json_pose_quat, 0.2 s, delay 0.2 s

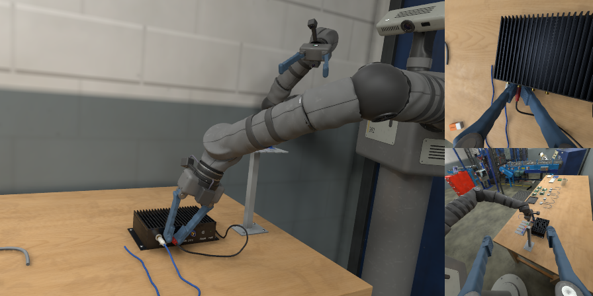R 347 -61 471, 45 74 -50, 85 -52 1, 124. L 689 247 35, 39 -4 -92, -85 -40 -34, 9. Camera 650 1043 384, -7 -98 -16, -99 5 9
{"right": {"position": [0.347, -0.061, 0.471], "rotation": [0.242, -0.753, -0.426, -0.439], "gripper": 0.124}, "left": {"position": [0.689, 0.247, 0.035], "rotation": [0.092, -0.817, 0.542, -0.178], "gripper": 0.009}}

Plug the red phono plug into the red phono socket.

{"right": {"position": [0.348, -0.062, 0.471]}, "left": {"position": [0.689, 0.245, 0.035], "rotation": [0.089, -0.811, 0.548, -0.184], "gripper": 0.024}}
